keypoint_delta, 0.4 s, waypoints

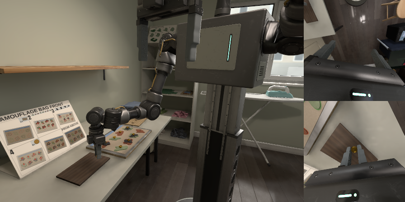R -261 458 720, 0 100 -1, 59 0 -81, 19. L 23 -16 329, 0 100 0, 72 0 -70, 110. Base. Camera 524, 1 23 97, 100 -2 0

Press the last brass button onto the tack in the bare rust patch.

R565501642512500487488500517 L500500500500500499500500499 B500500500
